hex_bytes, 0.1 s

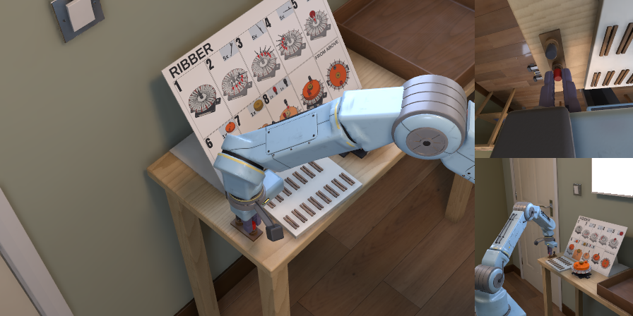R -66 1088 743, 0 100 0, 72 0 70, 11. Camera 1887, -6 77 64, 100 8 0

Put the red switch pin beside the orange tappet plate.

801800726800800800FFF
